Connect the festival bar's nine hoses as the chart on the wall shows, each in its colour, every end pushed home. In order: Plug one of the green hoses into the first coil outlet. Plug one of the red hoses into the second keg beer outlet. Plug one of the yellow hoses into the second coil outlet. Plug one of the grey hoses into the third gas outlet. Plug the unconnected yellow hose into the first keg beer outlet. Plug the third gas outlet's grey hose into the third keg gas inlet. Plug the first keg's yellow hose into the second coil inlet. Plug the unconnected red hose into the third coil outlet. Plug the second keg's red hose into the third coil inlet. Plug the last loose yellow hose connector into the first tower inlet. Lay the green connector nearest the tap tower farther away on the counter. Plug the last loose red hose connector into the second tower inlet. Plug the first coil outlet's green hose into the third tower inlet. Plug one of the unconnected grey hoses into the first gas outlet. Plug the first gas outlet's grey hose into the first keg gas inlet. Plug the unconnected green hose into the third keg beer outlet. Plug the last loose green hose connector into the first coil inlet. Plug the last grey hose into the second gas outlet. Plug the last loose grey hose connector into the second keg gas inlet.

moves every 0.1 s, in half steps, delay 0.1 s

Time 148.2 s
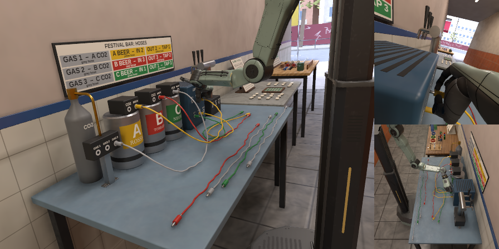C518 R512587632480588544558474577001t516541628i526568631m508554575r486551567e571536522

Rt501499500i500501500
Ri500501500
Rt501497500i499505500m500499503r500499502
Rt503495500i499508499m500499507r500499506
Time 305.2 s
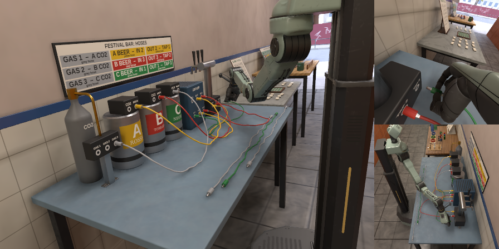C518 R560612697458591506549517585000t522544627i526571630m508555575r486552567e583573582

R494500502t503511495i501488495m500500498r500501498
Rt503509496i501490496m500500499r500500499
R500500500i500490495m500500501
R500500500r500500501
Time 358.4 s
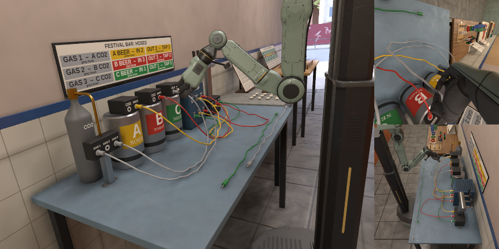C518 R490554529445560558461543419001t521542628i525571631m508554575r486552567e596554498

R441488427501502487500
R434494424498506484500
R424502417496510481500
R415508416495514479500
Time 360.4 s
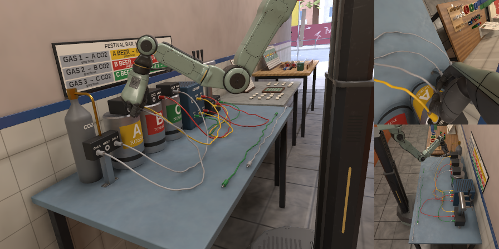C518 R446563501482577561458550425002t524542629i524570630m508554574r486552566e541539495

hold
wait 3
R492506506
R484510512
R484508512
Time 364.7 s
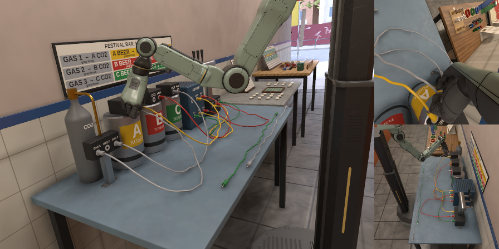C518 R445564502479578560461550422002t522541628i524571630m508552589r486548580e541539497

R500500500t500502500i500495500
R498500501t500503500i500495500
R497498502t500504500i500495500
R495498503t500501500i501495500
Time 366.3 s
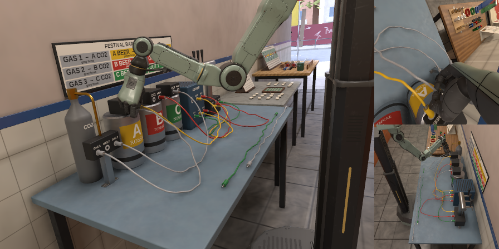C518 R442564504479578560462550422000t525545627i529564629m508553579r486549571e538537497

R485500510t498507498i497493497m500500501r500500501
R492498506t498499500i498502499m500500507r500499506
R495498503t499493501i499510501m500500511r500498508
R500498500t498492501i498511501r500500507
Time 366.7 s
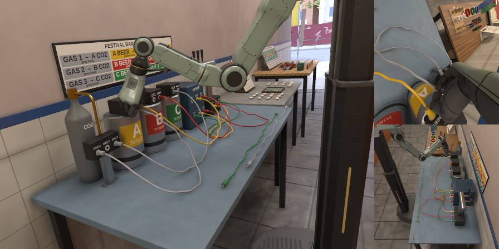C518 R442564504479577560461550422000t524544627i525567629m508552582r486548574e539538497

R506500498t498492501i498510501m500500505r500500504
R508500494t499497501i499504501m500500502
R507496493i500500501
R506492491t500501500i500498500
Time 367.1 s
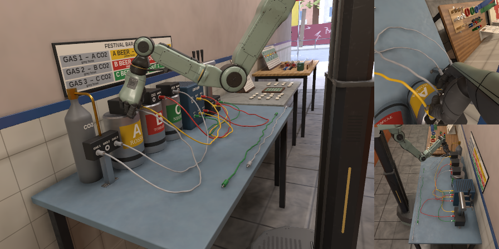C518 R443563504479578560461550422010t522536629i523577631m508552589r486548579e539538497

R504488492
R505484489
R514478478500502500500
R528476467498506501500
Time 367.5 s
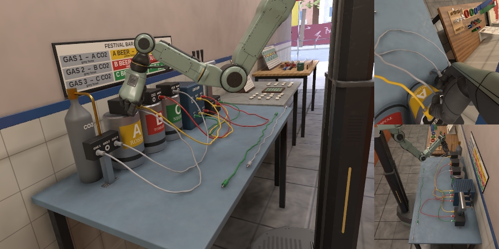C518 R444560501479578560461550422008t522537628i523576631m508552589r486548580e539538496

R543482460493518505500
R555490456487532507500
R563500455484538509500
R566510455483540510500
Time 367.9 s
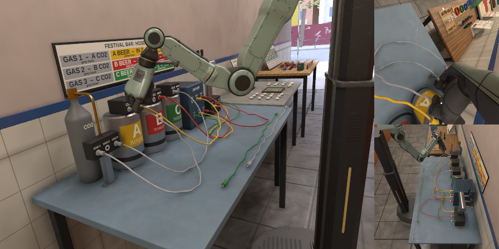C518 R454557492486581557446542427008t522537628i523576631m508552589r486548580e545541493

R567520457481542511500
R567526457482542513500
R567530457482542513500
R567532460480542514500
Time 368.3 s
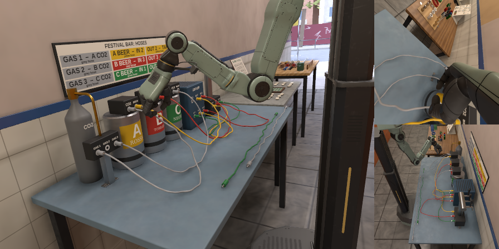C518 R470562482495587548422527443008t522537628i523576631m508552589r486548580e561548491

R565536461480540514500
R567540462479538512500
R565542464478538513500
R563542465478538513500
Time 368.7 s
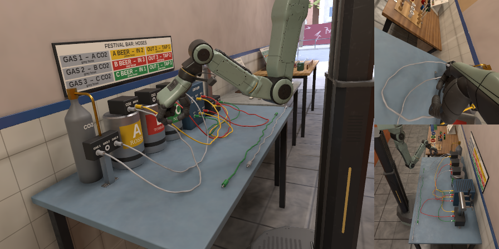C518 R485570472498594535406510467008t522537628i523576631m508552589r486548580e580553494

R563544467478538513500
R562544470476536515500
R562546473475534513500
R560546477475534513500
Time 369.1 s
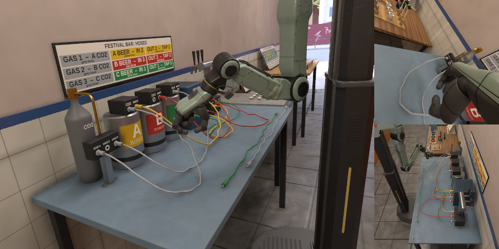C518 R498580465495598519400496494008t522537628i523576631m508552589r486548580e598554501

R558548481475532513500
R556548482474532511500
R554548486473532510500
R551546493473530510500
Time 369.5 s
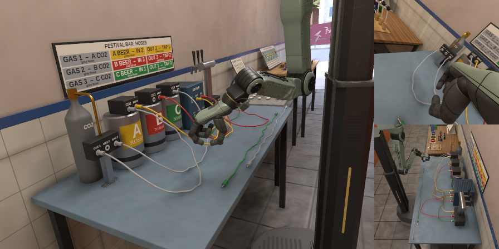C518 R511590460488599502403488520008t522537628i523576631m508552589r486548580e610552513

R550548498471528508500
R551548503470530509500
R549552510469530508500
R546554516467530506500
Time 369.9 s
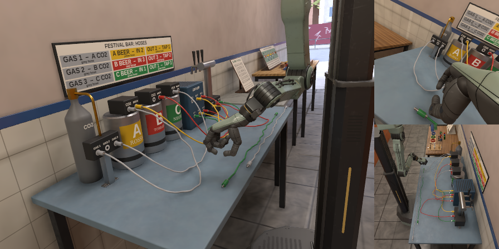C518 R522601459479596484411488544008t522537628i523576631m508552589r486548580e615549525

R540550521471528504500
R529546523475524503500
R517542520481516501500
R509540513490506500500
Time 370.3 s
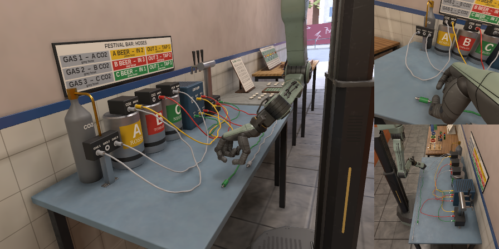C518 R529612463471591470422496562008t522537628i523576631m508552589r486548580e617545534

R502530506
R498518501
R498508497
R499504498
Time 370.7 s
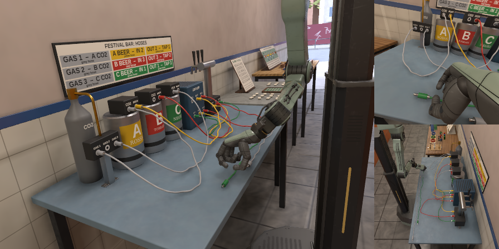C518 R529617464471590467423498563008t522537628i523576631m508552589r486548580e618544535

hold
hold
R491510491
R482520481
R477530475
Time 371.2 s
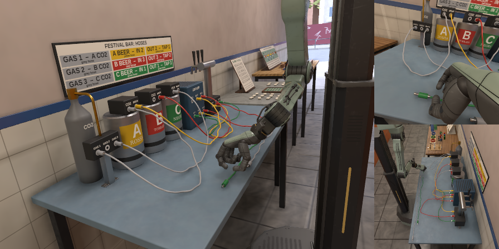C518 R529618463471590467423498563008t522537628i523576631m508552589r486548580e618545533

R479536473
R483534480
R489526488
R494520495
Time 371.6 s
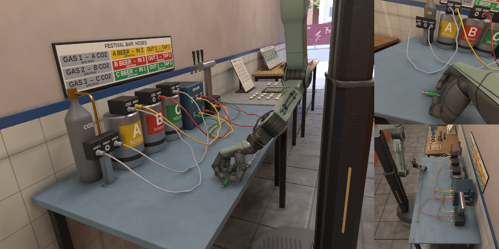C518 R524626458471590468423498563008t522537628i523576631m508552589r486548580e614548526

R495514496
hold
Rt500500501
R500504500500500500500
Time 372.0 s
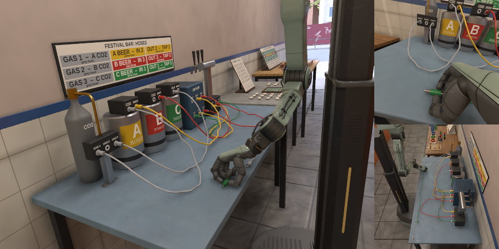C518 R523628457471590467423498563007t522537628i523576631m508552589r486548580e612549524

Rt500499502
Ri500499500
Rt500502501i501496500
Rt500503501i501495500
Ri501495500
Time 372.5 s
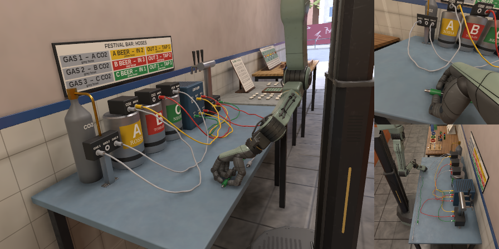C518 R523628457471590467422498563006t522538628i524575631m508552589r486548580e613549524

Ri500495500
Rt500503498i501495497m500500499r500500499
Rt501511494i502487492m500500497r500500497
Rt502520489i504481487m500500496r500500496
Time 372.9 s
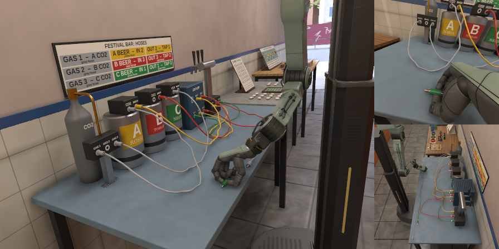C518 R523628456471590467422498563002t523540628i524570631m508552589r486548579e613549524

Rm500500496
Rt502521489i504481489m500500496r500500497
Ri504481490m500500496r500500497
Rm500500496r500500497
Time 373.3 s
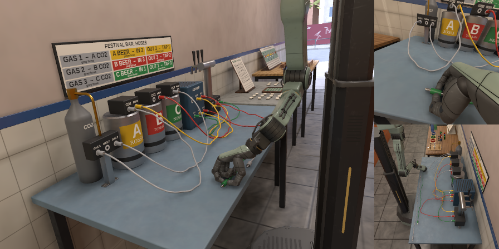C518 R523628456471590467423498563001t523541627i525568629m508552584r486548575e612549524

Rm500500496r500501497
Rt502522488m500500496r500501497
hold
Rm500501497r500501497
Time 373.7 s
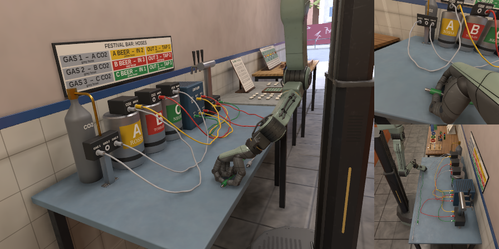C518 R523628456471590467422498563001t523541628i525568629m508552579r486549571e612549524

hold
hold
R499482508501502502500m500501499r500502499
R496456518502504503500
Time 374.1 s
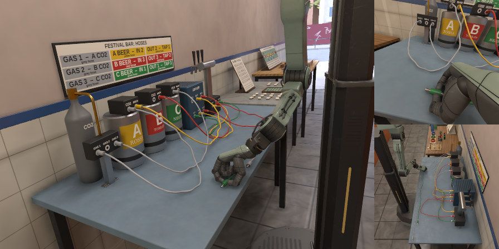C518 R523628456471590467422498563001t523541628i525568629m508553576r486550568e612549524

R490432531505512507500t502518491i503484492m500501499r500502499
R483418544507520507500t502517491i503485492
R477418551507530507500t502519489i503483490
R477424553507540507500t503522487i503481488
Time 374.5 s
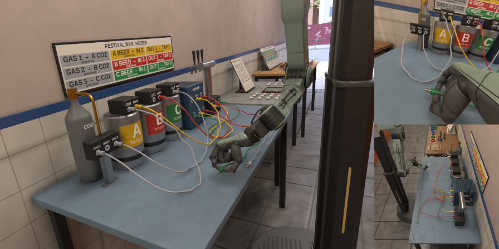C518 R521615463465590473428493569001t523541628i526569630m508554575r486552567e616548527

R478432555505546507500
R480440554501548504500t503523487i503479488
R481444556496550505500
R482446557496552505500
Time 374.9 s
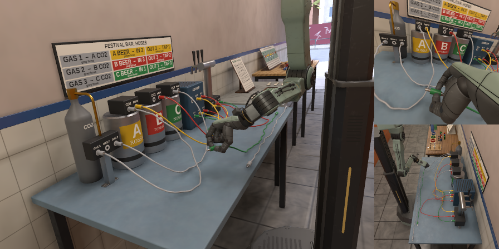C518 R515600476455589487454490588001t523541628i525568630m508555575r486552567e615549523

R483446559493552505500
R486448559490550507500
R485450562489548508500
R486450566487548509500
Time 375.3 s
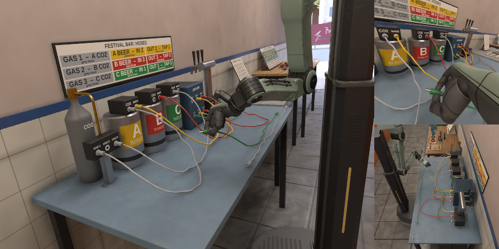C518 R512588489450586500490495599001t523541628i524568630m508555575r486552567e613551514

R487450568484548512500
R488452570483546514500
R489454574482542516500
R489454577480540517500
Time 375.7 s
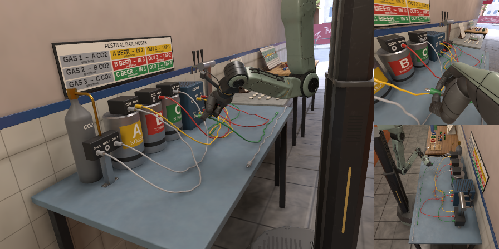C518 R509577504444582507525508597001t523541628i524568630m508555575r486552567e610552507

R490456576477536519500
R492460575477532519500
R493462573477528519500
R494466571477522519500
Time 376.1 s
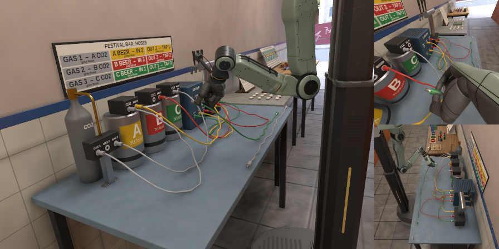C518 R506567521436576509546530584001t523541628i524568630m508555575r486552567e608553501

R494470568478518518500
R496474564480514517500
R497476561480512517500
R497478558480510517500
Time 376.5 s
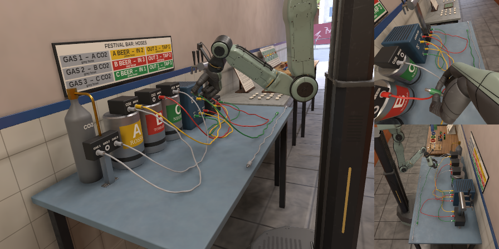C518 R505560536427568505551550570001t523541628i524568630m508555575r486552567e605553497

R498482556482506516500
R497484554482502516500
R497484554482502516500
R500488554482500516500
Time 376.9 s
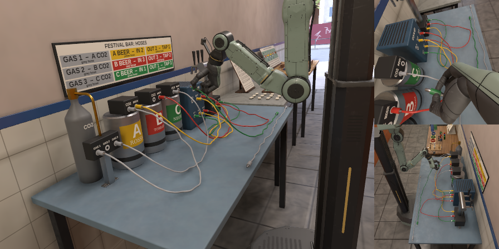C518 R504556548419559498547567558001t523541628i524568630m508555575r486552567e599554496

R498490556482496516500
R498492556482494516500
R497496558479490515500t503522487i504481489
R495502562476486515500t503523487
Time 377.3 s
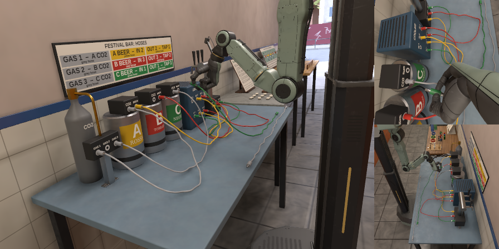C518 R503553560413547488536580548001t523541628i524568630m508555575r486552567e593554500

R493506566474482516500t502519490i503484492
R489514564473476514500t502515492i502488494m500500499r500500499
R487524558474472511500t502514493i502489495
R483530549476472507500t502516491i502487493
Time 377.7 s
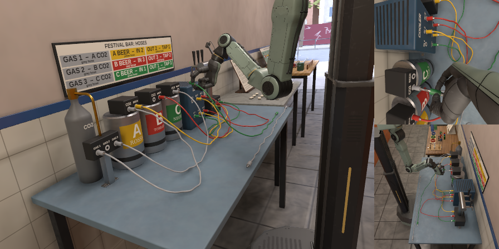C518 R501554573411532467520591535001t522541628i525569631m508555575r486552567e585552514

R477534536481474501500t502518490i503485492m500500501
R473530524488480497500t503521488i503482490r500500501
R473522514494486495500t503523487i503481489
R477514509497492495500t503524486i504479488
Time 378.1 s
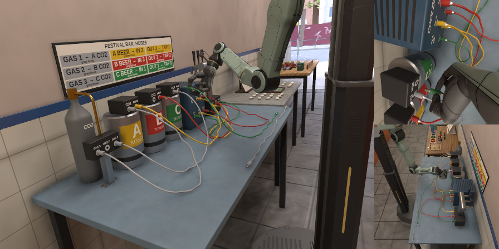C518 R496560580419523446511597523001t522541628i525569631m508555575r486552566e579548529

R485506506
R492502503i504480488
R498500501502500499500t503519489i503483491m500500499r500500499
Rt503515492i503487494m500500498r500500498
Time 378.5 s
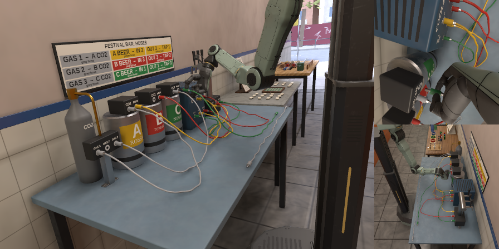C518 R493562582422523442512597522001t522541628i524569631m508555575r486552567e576546533

Rt502512494i502491496m500500499r500500499
hold
Ri500490495m500500501r500500501
hold
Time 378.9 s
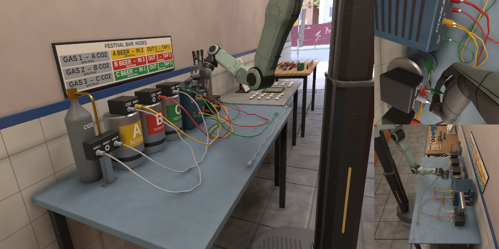C518 R493562582422524442513597523002t523541629i525569631m508555574r486552566e576546533

hold
hold
hold
hold
hold
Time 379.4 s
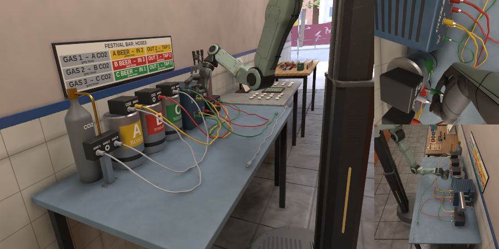C518 R493562582422524442513597523002t522541628i524569631m508555575r486552567e576546533

hold
hold
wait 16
R492504503
R486508508
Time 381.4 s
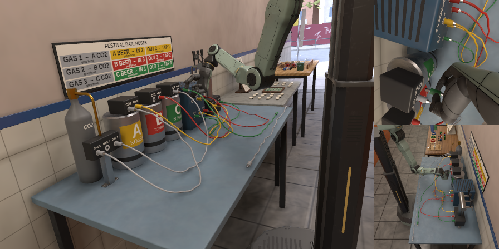C518 R493562582422524442513597523002t523541628i524569631m508555575r486552567e576546533

R485506510
R489504508
R489500505
R491498504
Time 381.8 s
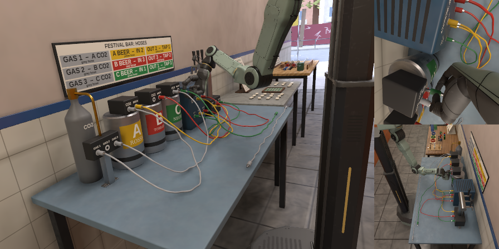C518 R490564584422524442513597523002t523541628i524569632m508555575r486552567e574545535

R495496503497502495500
R497494502496502491500
R496492501495502489500
R494494499493502490500
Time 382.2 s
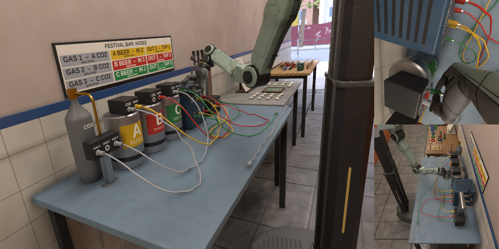C518 R489563584423526442517596520002t522541628i524569632m508555575r486552567e572544537

R493496500t502514493i502487493m500500501r500499501
R491496501t502516492i503485492
R492498503t503518490i504483490
R492498506t503520489i504481489
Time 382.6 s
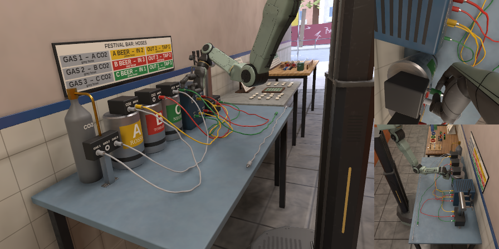C518 R488562584423527442521596517001t522542628i524569631m508555576r486552568e571543538

R492500506t504522487i505479487
R491502504t504523487i505478487
hold
hold
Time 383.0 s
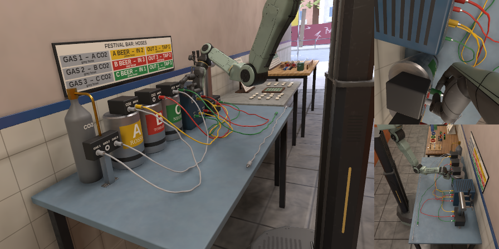C518 R487562585423527442520596518001t522542628i524569631m508555576r486551568e570543539

hold
hold
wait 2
R494502499501502502500
R493504500502504503500
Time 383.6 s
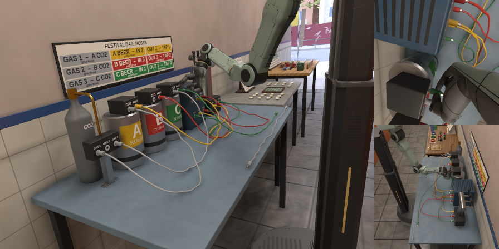C518 R487562585423527442520596518001t522542628i524569631m508555576r486551568e570543539

R485500503502502503500
R479496508
R475498513
R473500517t504521488i505477485
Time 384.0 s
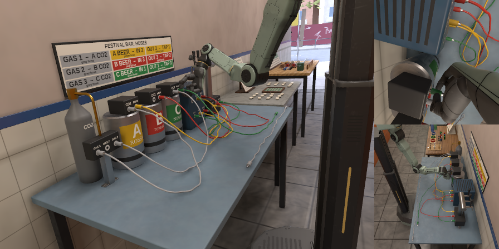C518 R486562585421526444519596518001t521542628i524570631m508555576r486551568e570543538

R476498515
R477496512
R475498510
R479498508
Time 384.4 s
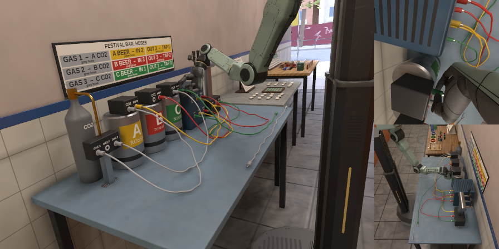C518 R485562587421526444519596518000t519543627i524569631m508555576r486551568e569542540

R490498503
R499500498
R505500494
R510500493
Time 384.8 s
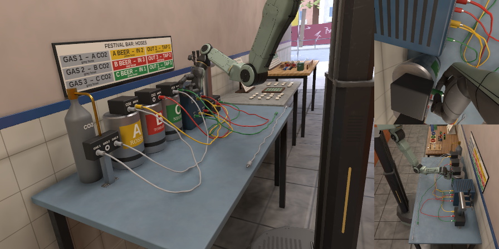C518 R485562586421526444519596518001t520542628i525569631m508555576r486551568e570543539

hold
hold
Rt503517491i503483490
R505500497t501506497i501494497
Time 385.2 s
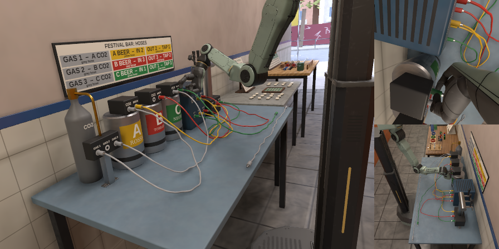C518 R485562586421526444519596519001t521542628i525569631m508555576r486551568e570543539

Rt500499500i499500500
R508500494i499500500
R513502488t500499500i500500499
R520502483i501500499
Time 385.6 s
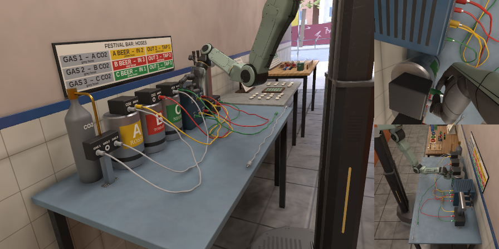C518 R486562586422526444519596519004t522540629i524571632m508555576r486551568e570543538

R522502482t499498499i500502499
R520502483t500495499i499507499m500499504r500499503
R512502489t501496500i499506500m500498508r500498507
Rt501499501m500498509r500497508
